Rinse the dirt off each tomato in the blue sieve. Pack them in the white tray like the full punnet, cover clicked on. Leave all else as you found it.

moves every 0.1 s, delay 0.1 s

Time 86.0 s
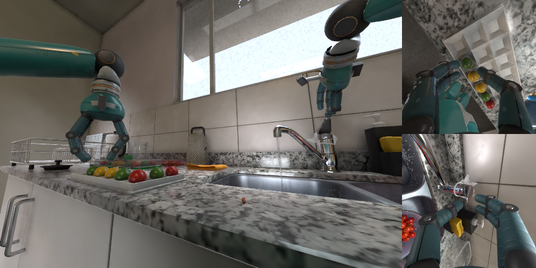C491 R600465353540557572528418549021t500480645i512519647m488519647e612444246 L441499332500600501586500550031t500524646i512476647m488477646e379460295 E529491

L551498506502498500500
L552500505502497499500
L552500505502497499500
L553500506502498499500e541482530
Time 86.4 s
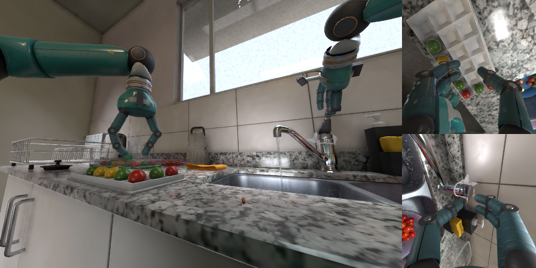C491 R600465353540557572528418549021t500480645i512519647m488519647e611444245 L465496334500600503584498554031t500524646i512476647m488477646e397451314 E529491

L553501506502498499500
L552500506502497499500
L552501506502497499500
L553501506502497499500
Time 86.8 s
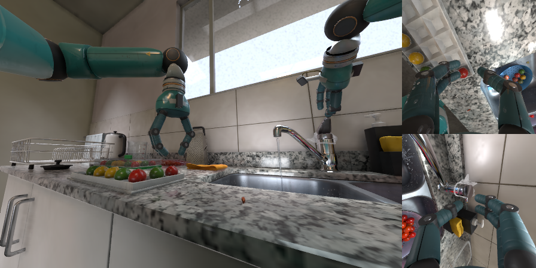C491 R600465353540557572528418549021t500480645i512519647m488519647e611444246 L488496337500600506582496557031t500524646i512476647m488477646e417444325 E529491

L552502506502498499500
L551506506502498499500e548493512
L551511506503498499500
L549516505503497499500
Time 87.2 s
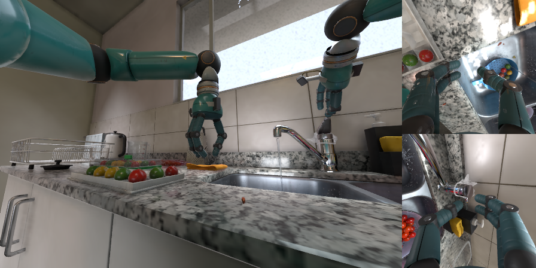C491 R600465353540557572528418549021t500480645i512519647m488519647e611444245 L510498340501600509580494560031t500524646i512476647m488477646e438441331 E529491

L547522505502497499500
L544527505502498498500
L542530505502498498500
L542531505502497499500
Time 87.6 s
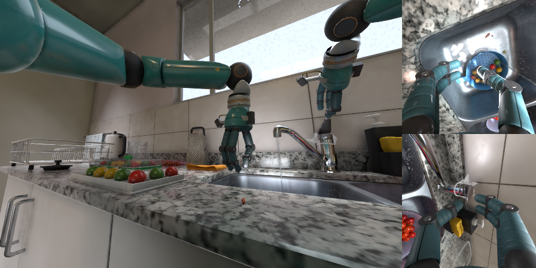C491 R600465353540557572528418549021t500480645i512519647m488519647e611444245 L528507342501599511578492562031t500524646i512476647m488477646e453445333 E529491

L542532505503497499500
L542533505503498499500e544516495
L541532504502498499500
L539530504502498499500
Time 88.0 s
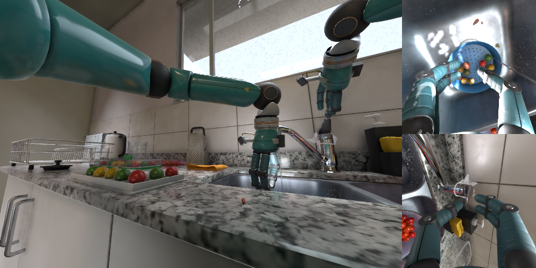C491 R600465353540557572528418549021t500480645i512519647m488519647e611444246 L548522344501599515575489565031t500524646i512476647m488477646e476454332 E529491

L538529504502498499500
L530523504502498499500
L521516502
L511508501
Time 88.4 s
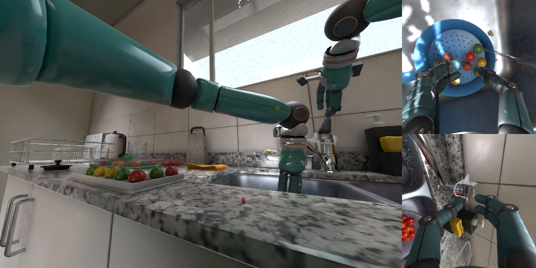C491 R600465353540557572528418549021t500480645i512519647m488519647e611444245 L563533346502599516573488567031t500524646i512476647m488477646e490462327 E529491

hold
hold
hold
L495506505
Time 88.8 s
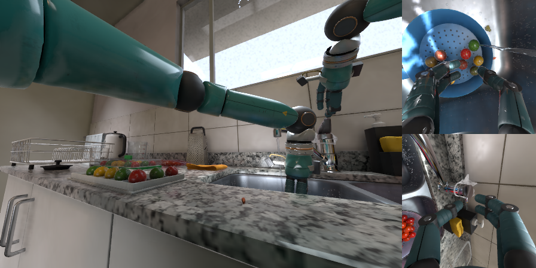C491 R600465353540557572528418549021t500480645i512519647m488519647e611444245 L565535346502599517573487567031t500524646i512476647m488477646e491463327 E529491

L491513510
L490520511
L493523508
L496520503
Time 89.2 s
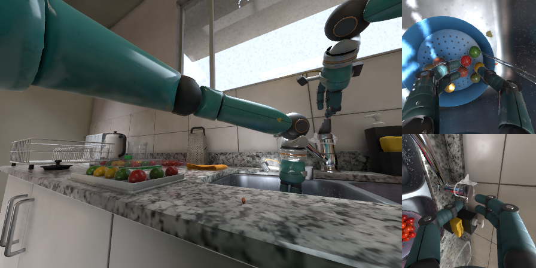C491 R600465353540557572528418549021t500480645i512519647m488519647e611444245 L562539349502599517573487567031t500524646i512476647m488477646e489466329 E529491

L499516501
L500513500501500500500
L500513499t500496500i500504500m500503500
L500508499t500495500i500505500m500504500
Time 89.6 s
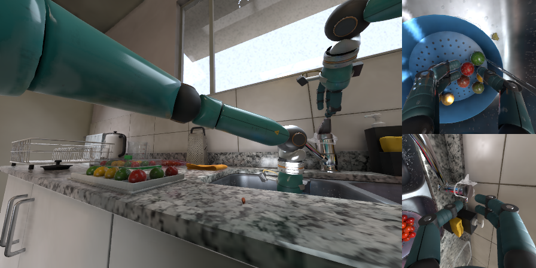C491 R600465353540557572528418549021t500480645i512519647m488519647e611444245 L561547350502598517573487567031t500524646i512476647m488477646e489470329 E529491

L500504500t500495500i500505500
Lt500496500i500504500m500504500
Lt500498499i500501500m500501500
Lt500495498i500503499m500503499
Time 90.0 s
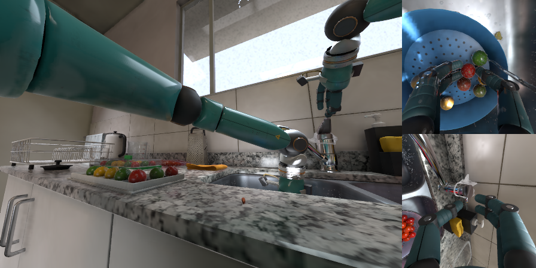C491 R600465353540557572528418549021t500480645i512519647m488519647e611444245 L561549350502598518573486567023t500520646i512481647m488480646e489471329 E529491

hold
Lt500494498i500504499m500505499
Li500504499
hold
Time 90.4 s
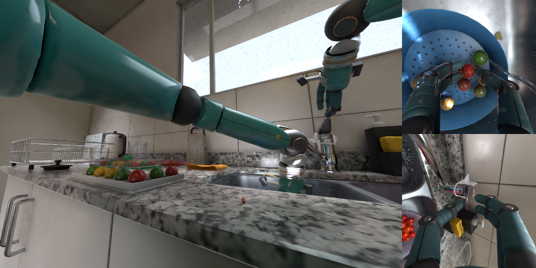C491 R600465353540557572528418549021t500480645i512519647m488519647e611444245 L561549350502598518573486567021t500519645i512482646m488480646e489471329 E529491

L500499500t500496499i500502499m500504499
L500492500503500498500
L500484500506500497500
L500475502510500496500
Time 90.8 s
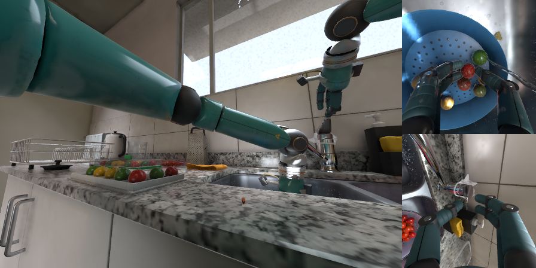C491 R600465353540557572528418549021t500480645i512519647m488519647e611444245 L561548350503598519573485567021t500519645i512482646m488481646e488470329 E529491

L501473505512500495500
L503475513513500494500
L503482519512500495500
L503488518510501497500
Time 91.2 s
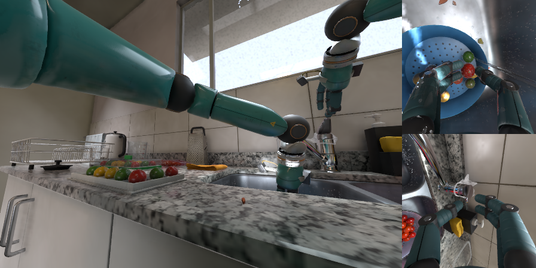C491 R600465353540557572528418549021t500480645i512519647m488519647e611444246 L561538353510593535571469563021t500519645i512482646m488481646e485461330 E529491

L503493514507501498500e500493498
hold
L501499502501500499500
hold
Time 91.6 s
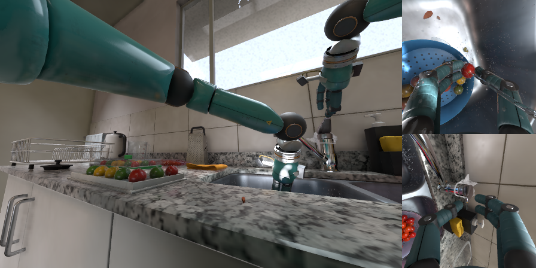C491 R600465353540557572528418549021t500480645i512519647m488519647e611444246 L563534360514588545570459559021t500519645i512482646m488480646e484458330 E529491

hold
hold
hold
L491492499499500500500
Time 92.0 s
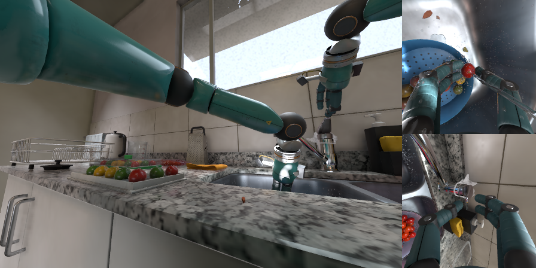C491 R600465353540557572528418549021t500480645i512519647m488519647e611444246 L563534360514588545570459559021t500519645i512482646m488481646e484458330 E529491

L481482497498499501500
L471472496496499501500
L465468494495500501500
L462465494495500502500
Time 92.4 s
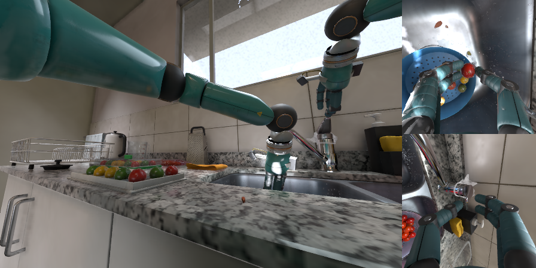C491 R600465353540557572528418549021t500480645i512519647m488519647e611444245 L555527358513590543570461560021t500519645i512482646m488480646e477453331 E529491

L461464494495500502500t500495498i500503499
L461463494495499502500t500494498
L460464494495499502500i500504499
L459467494495499502500m500505499e460483495
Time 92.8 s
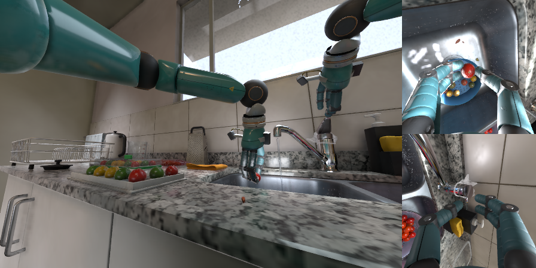C491 R600465353540557572528418549021t500480645i512519647m488519647e611444246 L539512356511593536570467563020t500519645i512482646m488480646e459444333 E529491

L457470493494500502500e458486494
L453476492494500502500e456491493
L451483492495499502500
L449489492495499502500
